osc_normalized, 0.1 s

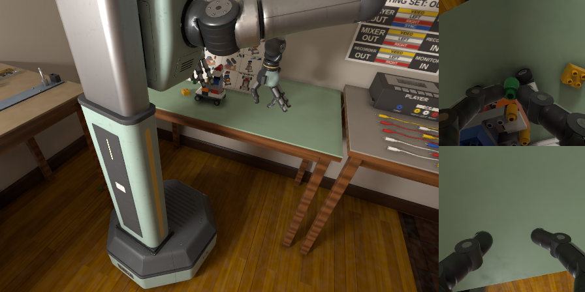R 380 -283 815, 0 1 -100, -1 -100 -1, 36, tips 0 -28 145, 23 102 129, 0 26 147, -23 103 129. L 296 14 866, -1 -6 -100, 27 96 -6, 9, tips 0 13 144, 23 -90 139, 0 -14 145, -23 -90 139. Base. Camera -510 -574 1299, 68 37 -63, 52 -85 7

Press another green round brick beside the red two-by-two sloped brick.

[0.000, 0.000, 0.000, 0.000, 0.000, 0.000, 0.42, 0.000, 0.000, 0.000, 0.000, 0.000, 0.000, 0.000, 0.000, 0.000, 0.000, 0.000, 0.000, 0.059, -0.062, 0.121, 0.008, 0.005, 0.052, 1.00, 0.000, 0.000, 0.000, 0.000, 0.017, 0.011, 0.000, 0.000, 0.000, 0.000, 0.000, 0.000, 0.000, 0.000, 0.000]
